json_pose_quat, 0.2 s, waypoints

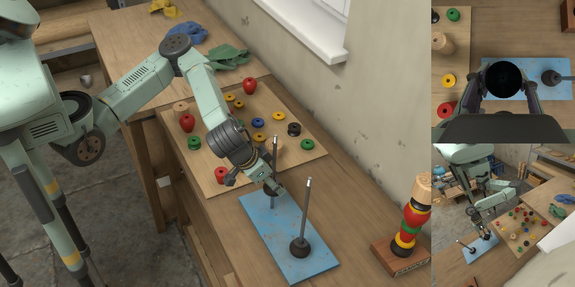R 647 -276 118, 52 -4 -85, -9 -100 0, 52. Base. Camera 217 -881 953, 30 67 -68, 89 -46 -6
{"arm": {"position": [0.647, -0.276, 0.118], "rotation": [0.011, 0.961, -0.042, 0.274], "gripper": 0.052}, "base": [0.000, 0.000, 0.000]}

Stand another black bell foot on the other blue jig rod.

{"arm": {"position": [0.647, -0.275, 0.049], "rotation": [0.012, 0.962, -0.036, 0.271], "gripper": 0.043}}
